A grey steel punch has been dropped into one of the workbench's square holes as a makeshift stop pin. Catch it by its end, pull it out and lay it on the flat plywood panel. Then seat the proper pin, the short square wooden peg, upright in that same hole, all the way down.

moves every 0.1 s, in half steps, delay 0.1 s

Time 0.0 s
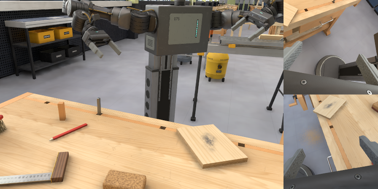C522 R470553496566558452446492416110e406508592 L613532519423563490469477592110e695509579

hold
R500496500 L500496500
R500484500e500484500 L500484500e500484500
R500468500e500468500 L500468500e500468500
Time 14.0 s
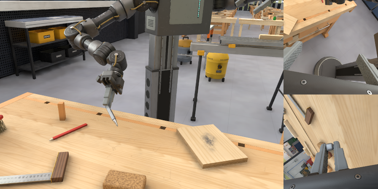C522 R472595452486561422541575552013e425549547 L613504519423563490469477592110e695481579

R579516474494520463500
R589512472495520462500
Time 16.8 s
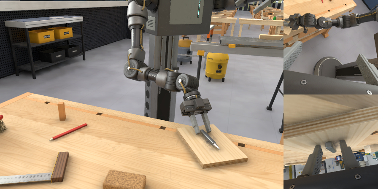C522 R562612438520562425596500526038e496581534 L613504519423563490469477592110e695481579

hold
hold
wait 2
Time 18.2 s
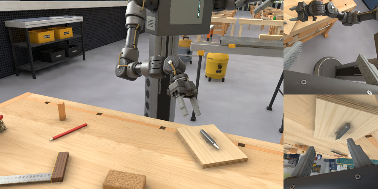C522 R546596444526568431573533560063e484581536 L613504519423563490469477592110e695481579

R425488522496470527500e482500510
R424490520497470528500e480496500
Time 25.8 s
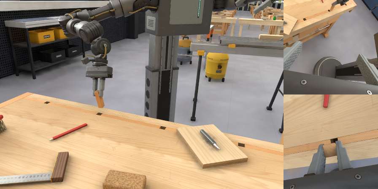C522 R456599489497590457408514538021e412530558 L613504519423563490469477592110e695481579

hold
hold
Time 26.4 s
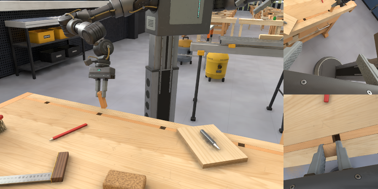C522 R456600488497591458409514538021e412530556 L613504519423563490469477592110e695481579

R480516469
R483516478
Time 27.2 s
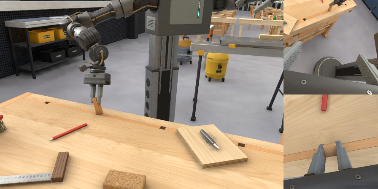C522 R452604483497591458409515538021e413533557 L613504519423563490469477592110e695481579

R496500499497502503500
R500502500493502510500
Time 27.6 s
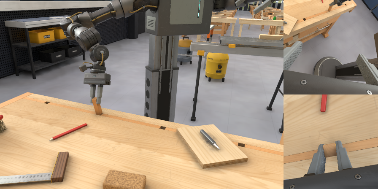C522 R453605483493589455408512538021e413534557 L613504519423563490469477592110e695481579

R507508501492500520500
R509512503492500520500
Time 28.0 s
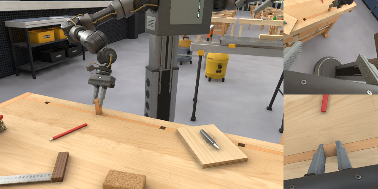C522 R454607484482585451407502538021e416538555 L613504519423563490469477592110e695481579

R506528503
R504532501
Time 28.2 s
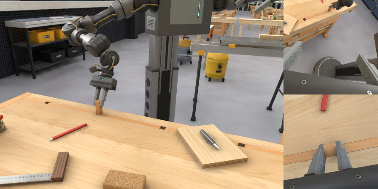C522 R455609484480584450407500538021e417541556 L613504519423563490469477592110e695481579

R501532501
R501530501
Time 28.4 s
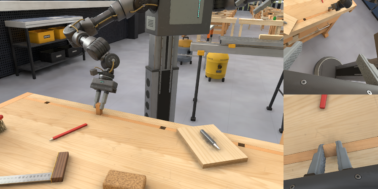C522 R455613484480584450407500538021e418543558 L612504519423563490469477592110e695481579

R501522501
R501514501
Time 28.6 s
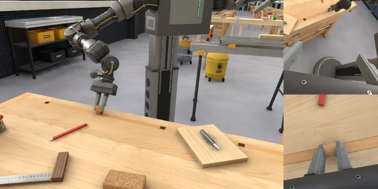C522 R455615484480584450407500538021e418545559 L613504519423563490469477592110e695481579

hold
hold
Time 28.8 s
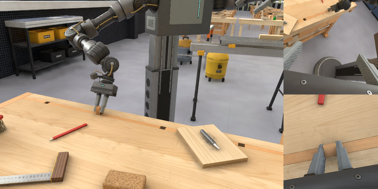C522 R455615484479584449407500538021e418545560 L613504519423563490469477592110e695481579

hold
R501504501501500499523
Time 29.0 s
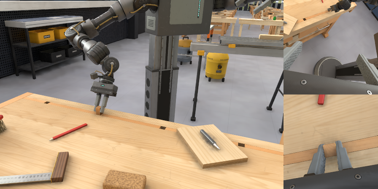C522 R455615484479584449407500538021e418545560 L613504519423563490469477592110e695481579

hold
hold
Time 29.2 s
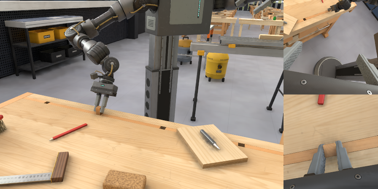C522 R455616484479584450407500538028e418545560 L613504519423563490469477592110e695481579

hold
hold
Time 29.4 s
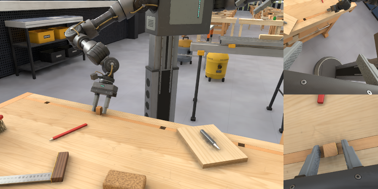C522 R455616484480584450407500538044e418545560 L613504519423563490469477592110e695481579

hold
R501496501500500500516
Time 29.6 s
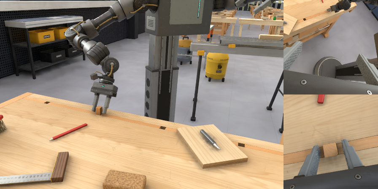C522 R455616484480584450407500538044e418545560 L613504519423563490469477592110e695481579

R504482507
R509460514500500500516
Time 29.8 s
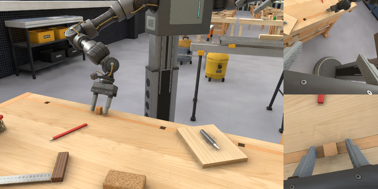C522 R455615484480584450407500538060e418544559 L613504519423563490469477592110e695481579

R510432518e484448453
R507412518500500500516e480398421
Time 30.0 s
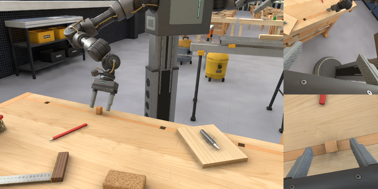C522 R456609486480584449407501537074e417540556 L612504519423563490469477592110e695481579

R503402511e479360404
R496404504e489352414
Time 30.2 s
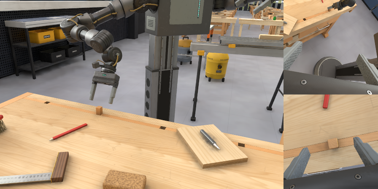C522 R457599488480584449407501537090e414527547 L613504519423563490469477592110e695481579

R493422501e497384443
R493444501e503424469
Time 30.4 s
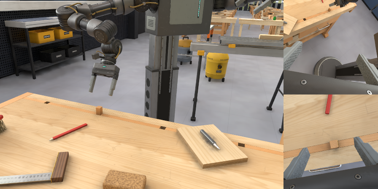C522 R457591487480584449407501537090e414515540 L613504519423563490469477592110e695481579

R494472503e500464489
R497488500e499486496
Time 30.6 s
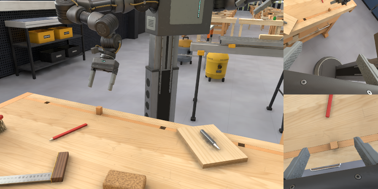C522 R456587488480584449407500538090e414510539 L613504519423563490469477592110e695481579

Re501498499
hold
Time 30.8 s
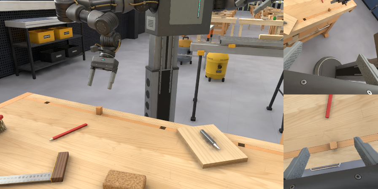C522 R456587488480584450407500537090e414510539 L612504519423563490469477592110e695481579

R500500500
hold
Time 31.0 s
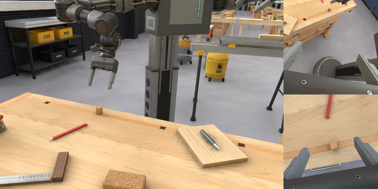C522 R456587488480584450407500538090e414510539 L613504519423563490469477592110e695481579

hold
hold
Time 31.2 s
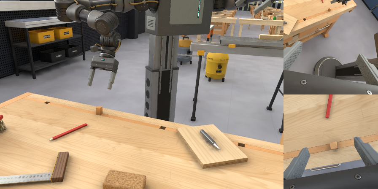C522 R456587488480584450407500537090e414509539 L613504519423563490469477592110e695481579

hold
hold
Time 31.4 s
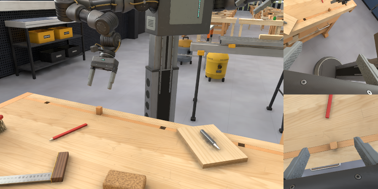C522 R456587488480584450407500537090e414509539 L613504519423563490469477592110e695481579

hold
hold
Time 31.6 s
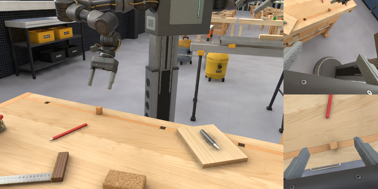C522 R456587488480584450407500537090e414509539 L613504519423563490469477592110e695481579

hold
hold
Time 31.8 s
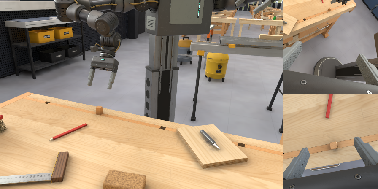C522 R456587488480584450407500537090e414509539 L613504519423563490469477592110e695481579

done
